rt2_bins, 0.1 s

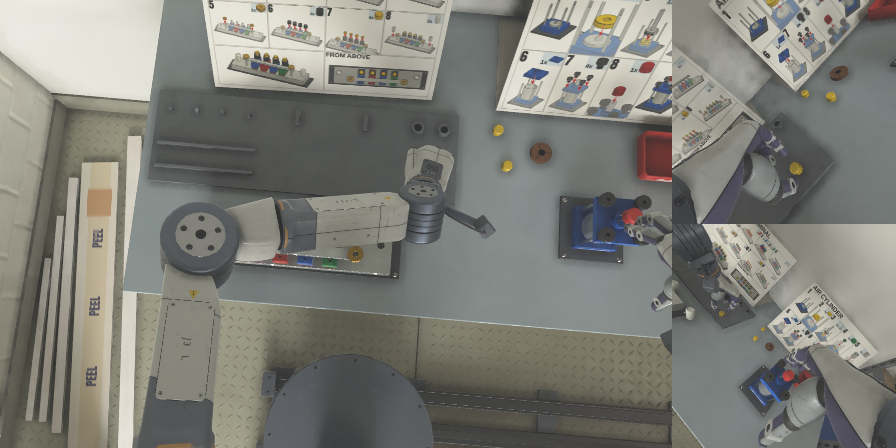R 439 -373 233, 0 0 -100, 95 30 0, 96, tips 15 -12 123, 21 106 124, 4 106 125, -13 107 122, -28 104 102. L 582 -76 47, 0 0 -100, -97 25 0, 18, tips 15 -23 124, 15 -71 126, 6 -43 74, -10 -40 66, -22 -39 59. Camera 325 86 1078, 16 0 -99, 9 -100 1

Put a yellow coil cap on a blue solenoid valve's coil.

0 128 128 128 128 128 128 0 128 128 128 128 128 128 128 128 128 128 128 128 128 128 128 128 128 123 128 128 128 207 128 128 128 128 128 128 128 128 128 128 128 128 128 128 128
